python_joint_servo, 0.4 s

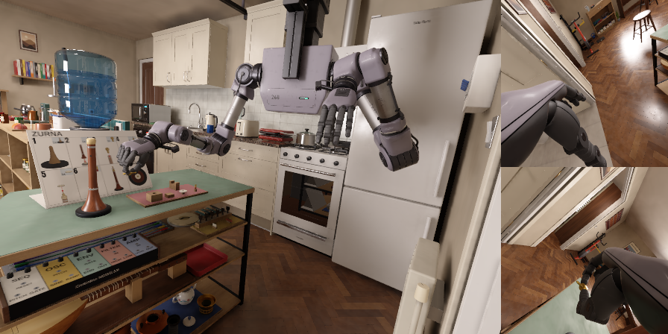R joints 2 19 105 17 -45 -14, 564 -367 161, 43 -15 -89, 88 27 38, 1, tips 15 34 108, 22 56 110, 5 45 65, -12 42 58, -28 40 52. L joints 22 33 138 -144 115 -153, 403 224 341, 0 0 -100, -100 0 0, 96, tips 15 12 123, 26 -105 124, 5 -106 125, -16 -106 122, -40 -102 103. Torso joints 649. Base. Camera 1084 338 377, -88 -43 -20, -46 89 8
right.servo_j([0.035, 0.329, 1.834, 0.294, -0.789, -0.237])
right.gripper.move(0.001)
right.move_thumb(0.015, 0.034, 0.108)
right.move_index(0.022, 0.056, 0.110)
right.move_middle(0.005, 0.045, 0.065)
right.move_ring(-0.012, 0.042, 0.058)
right.move_little(-0.028, 0.040, 0.052)
left.servo_j([0.378, 0.575, 2.416, -2.520, 2.011, -2.674])
left.gripper.move(0.096)
left.move_thumb(0.015, 0.012, 0.123)
left.move_index(0.026, -0.105, 0.124)
left.move_middle(0.005, -0.106, 0.125)
left.move_ring(-0.016, -0.106, 0.122)
left.move_little(-0.040, -0.102, 0.103)
torso.move(0.649)
base.move(0.000, 0.000, 0.000)

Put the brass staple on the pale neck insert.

right.servo_j([0.197, 0.351, 2.012, 0.311, -1.159, 0.108])
right.gripper.move(0.000)
right.move_thumb(0.016, 0.041, 0.106)
right.move_index(0.022, 0.049, 0.106)
right.move_middle(0.005, 0.045, 0.063)
right.move_ring(-0.012, 0.043, 0.056)
right.move_little(-0.028, 0.040, 0.051)
left.servo_j([0.378, 0.574, 2.415, -2.520, 2.011, -2.673])
